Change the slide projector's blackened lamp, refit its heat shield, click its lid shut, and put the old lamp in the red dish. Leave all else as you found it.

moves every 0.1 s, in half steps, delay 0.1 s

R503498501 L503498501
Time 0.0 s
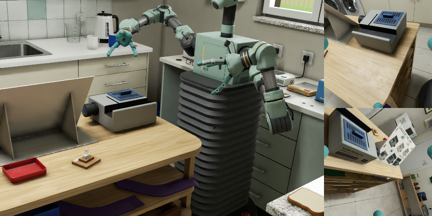C520 R451607760497527404410457491142t500418647i571541647m429541647e504574863 L551606649414547522513478597142t500582647i571459647m429459647e624643621

B500501497
B500503491
B500507481
B499511471
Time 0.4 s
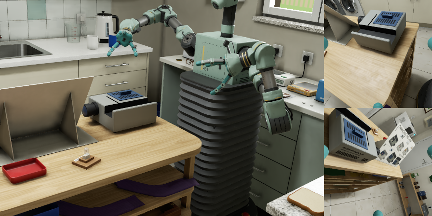C520 R451608762495527404410457492142t500418647i571541647m429541647e505574863 L550606649415547524515478596142t500582647i571459647m429459647e623643620

B499515461
B499518452
B500521444
B500523436
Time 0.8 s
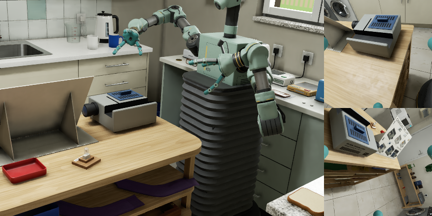C520 R458607773484527405410457503142t500418647i571541647m429541647e521574867 L543606649418547533525478594142t500582647i571459647m429459647e614643613

B500526429
B499528423
B499530418
B500531415
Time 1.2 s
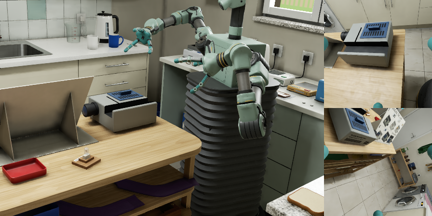C520 R471608790466527410412457520142t500418647i571541647m429541647e550574869 L531606652426547549543478587142t500582647i571459647m429459647e594642603

R504496498 B500533412
B500533411
B500533410
B501532411
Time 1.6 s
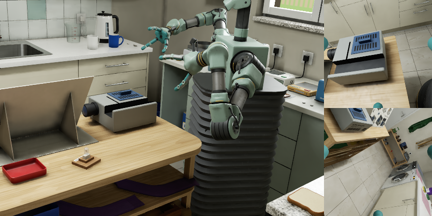C520 R492607806445527421419457541142t500418647i571541647m429541647e587574865 L517606658440547565563478574142t500582647i571459647m429459647e566642596

B500532413
B500531417
B499529422
B500527427
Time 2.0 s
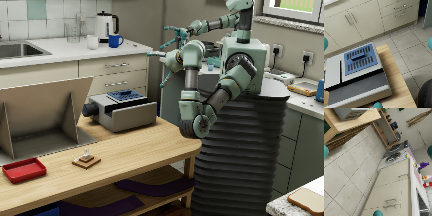C520 R515607817428527436431457559142t500418647i571541647m429541647e622574851 L504606667457547577579478557142t500582647i571459647m429459647e538642595

B500524433
B500522440
B499518449
B499515458
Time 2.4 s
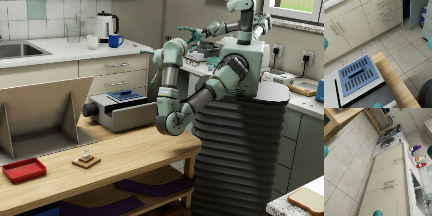C520 R534607821418527450443457570142t500418647i571541647m429541647e647574835 L497606676472547584588478542142t500582647i571459647m429459647e515642600

B499512468
B500509477
B500505487
hold
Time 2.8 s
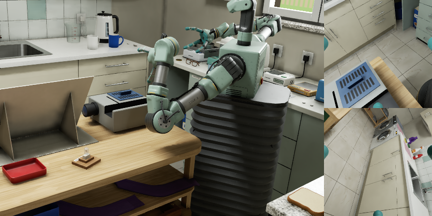C520 R544607822414527457449457575142t500418647i571541647m429541647e658574825 L494606680479547586591478535142t500582647i571459647m429459647e505642603

hold
hold
hold
hold
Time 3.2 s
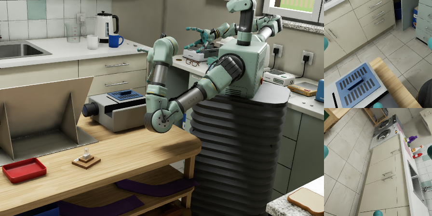C520 R544608822414527457449457575142t500418647i571541647m429541647e659574824 L494606681479547586591478534142t500582647i571459647m429459647e504642604

hold
hold
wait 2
Rt500508500i493496500m507496500 L497490504499496494500t500492500i493504500m507504500
R499498498t500512500i490494500m510494500 L489482510498490487500t500488500i489506500m511506500
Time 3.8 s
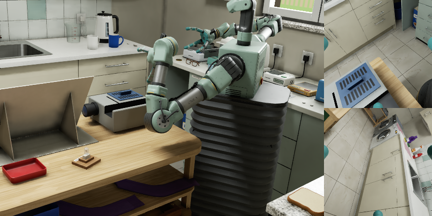C520 R544607822414527457449457575142t500418647i571541647m429541647e659574824 L494606681479547586591478534142t500582647i571459647m429459647e504642604

R486496504495504504500t500511500i491495500m509495500 L475478521499482479500t500489500i490506500m510506500
R470496512489506510500t500508499i491495499m509495499 L464478531498478472500t500492500i491505500m509505500
R450496521481512516500t500506500i491495500m509495500 L453480540497472466500t500494500i490506500m510506500
R433498527475514518500t500505500i491495500m509495500 L447482547495468462500t500495500i490506500m510506500
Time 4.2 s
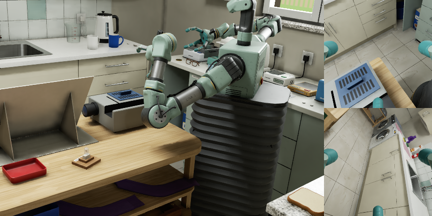C520 R542607823413525458451458576120t500432647i559534647m441534647e659576825 L491603684477550584586470541120t500568647i559466647m441466647e500638605

R414500530470518521500t500506500i490494500m510494500 L443486552497466461500t500494500i491506500m509506500e455454550
R398502528466520521500t500507500i490494500m510494500 L441488553497464461500t500493500i490506500m510506500e456456556
R384506522460520519500t500508500i490494500m510494500 L441492553498464463500t500492500i490506500m510506500e460462556
R374508515458520513500t500508500i490494500m510494500 L440492551499462465500t500492500i491505500m509505500e463464557
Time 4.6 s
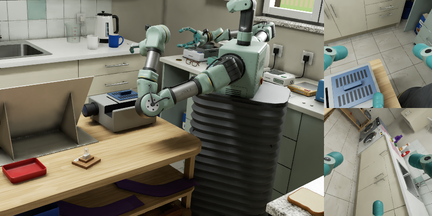C520 R530607828408510463461465585096t500440647i547527647m453527647e652587832 L482602691475556579571455555096t500560647i547473647m453473647e493630612

R368512501458516509500t500508500i490494500m510494500 L442494550499460465500t500491500i496502500m504502500
R364514489460514504500t500508500i490494500m510494500 L442494550502460466500t500491500i497501500m503501500
R363516472462510498500t500508500i495497500m505497500 L442494550502458466500t500492500
R366516460464508495500t500511500i495497500m505497500 L440494551502458468500t500498500i493504499m507504499e477458544
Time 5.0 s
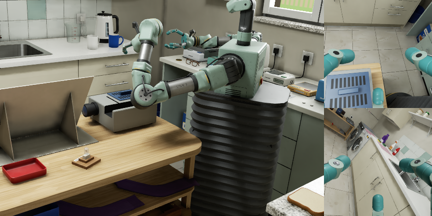C520 R510609830405497470471483594071t500450647i535520647m465520647e636603840 L472601699471562572548444568077t500549647i539478647m461478647e487624621

R371516444469504490500t500512500i496498500 L440494551501458469500t500488498i481511495m519511495e479450539
R376516430473502486500t500503500i495497499m505497499 L440496551501458471500t500498500i501499500m499499500e482444528
R384514415477498484500t500513496i481489493m519489493 L441496548501458471500i507496501m493496501e484444527
R391514406480496481500t500503499i497498499m503498499 L437496545504456471500e486444531
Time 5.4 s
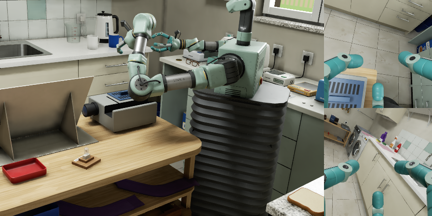C520 R490612823404496473473501596055t500462647i530517647m470517647e617614843 L463601708467568566521438575053t500540646i528484645m472484645e484617627

R398514398483492479500t500514496i488493495m512493495e372490492 L436496542504454471500e486450536
R406512392487490477500t500498502i510506503m491506503 L432496539505454473500e488450539
R414512384491488477500 L430498529506454475500e490450531
R417510371495488476500i510506503m490506503 L427496519506454475500
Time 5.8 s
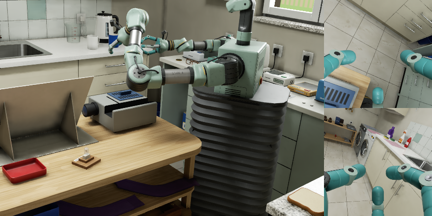C520 R473615810404502471471514595033t500472644i519511643m481511643e599613843 L452601715463573558493435576071t500544647i538478647m462478647e482608632

R427508371497488475500 L429496496507452477500
R435506367500488476500 L436496473507452477500
R443506366501486475500 L450496451506452480500
R451506364504486476500 L465496435507452481500e510468460
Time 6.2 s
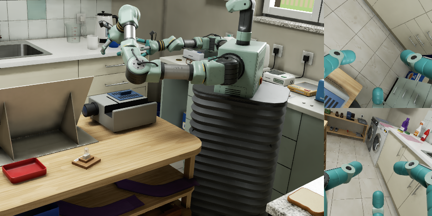C520 R461617790408514464467520592052t500466647i529517646m471517646e580609839 L441601716460576551466436569071t500544647i538478647m462478647e481602635

R456506361506484475500 L479496424507452481500e514466445
R464506360507484477500 L490496418507450483500e516468441
R470506357509484476500 L498496417509450482500
R476508356511484477500e400434426 L503498419510450484500
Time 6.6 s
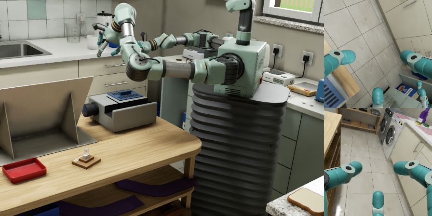C520 R453619769413526457463523590052t500466647i529517646m471517646e564602832 L436601705456579543443438555071t500544647i538478647m462478647e483597628

R480508356513484476500 L506496420510450484500e518484449
R487506356516482477500 L509496421509450487500
R496510356517482476500 L511500420509450487500
R505512356519482475500 L512500419510450489500
